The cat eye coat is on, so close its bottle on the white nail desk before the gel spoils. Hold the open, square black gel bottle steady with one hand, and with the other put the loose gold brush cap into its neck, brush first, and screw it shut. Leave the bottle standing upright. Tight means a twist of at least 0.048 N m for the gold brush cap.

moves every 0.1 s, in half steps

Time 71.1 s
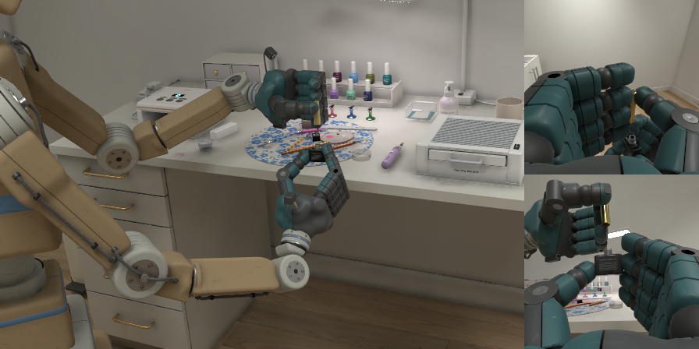C523 R516650612532440573593504463031t500466680i543523683m514523683r486523683l457523683e426658527 L520623624572494431431494428004t500545680i543515661m514515661r486515661l457515661e395649653

L497496499
hold
L498496501
R499494496 L500498500
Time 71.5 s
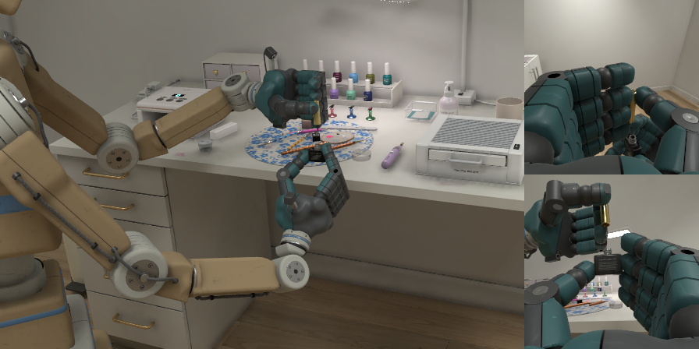C523 R516650612532440573593504463031t500465680i543522683m514522683r486522683l457522683e426658527 L520623624572494431431494428004t500545680i543515661m514515661r486515661l457515661e395649653

hold
hold
R497496497
hold
hold
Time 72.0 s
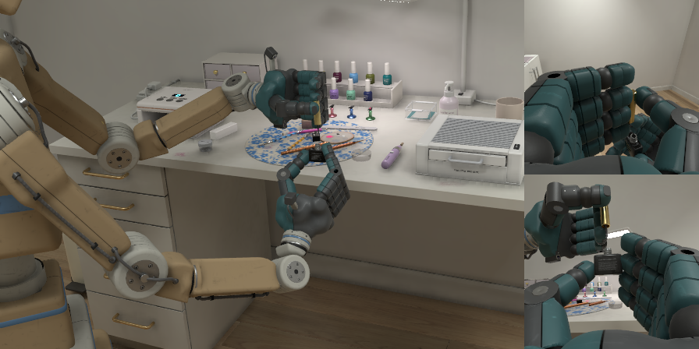C523 R516650611532440573593504463031t500465680i543522683m514522683r486522683l457522683e426658527 L521623624572494431431494428004t500545680i543515661m514515661r486515661l457515661e395649653

L496498495503500501500
L497502491
L496504487503500501500
L496504487503500503500
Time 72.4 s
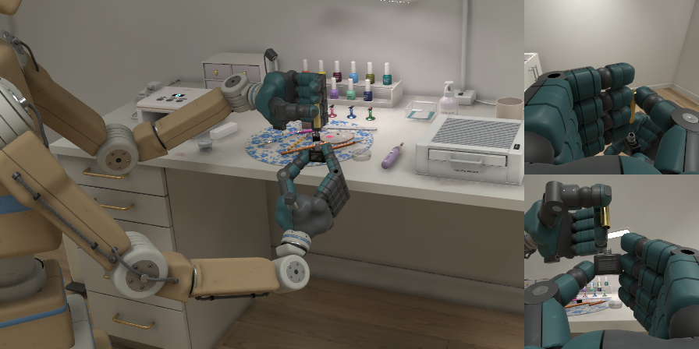C523 R516650611532440573593504463031t500465680i543522683m514522683r486522683l457522683e426658527 L520624622572496431431495428004t500545680i543515661m514515661r486515661l457515661e395649652

L496502487
L496504489501500502500
L497506492
L498504494503502501500
